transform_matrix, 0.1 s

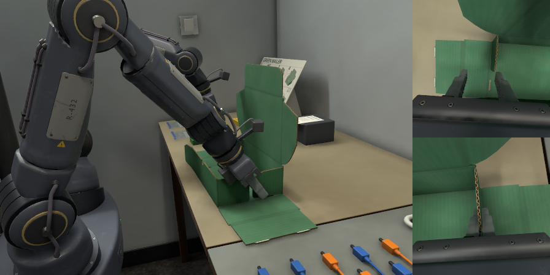R 514 -130 819, 55 0 -84, 0 -100 0, 3. L 490 144 906, 27 -1 -96, -2 -100 1, 50. Base. Camera 233 -767 1173, 23 93 -29, 96 -26 -8
right matrix: 0.838 -0.003 0.546 0.514 -0.005 -1.000 0.001 -0.130 0.546 -0.004 -0.838 0.819; gripper: 0.003
left matrix: 0.962 -0.016 0.274 0.490 -0.013 -1.000 -0.011 0.144 0.274 0.007 -0.962 0.906; gripper: 0.050
base: 0.000 0.000 0.000

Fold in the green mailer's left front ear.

right matrix: 0.829 -0.010 0.559 0.515 -0.008 -1.000 -0.005 -0.132 0.559 0.000 -0.829 0.814; gripper: 0.000
left matrix: 0.993 -0.015 0.119 0.438 -0.014 -1.000 -0.008 0.167 0.119 0.006 -0.993 0.907
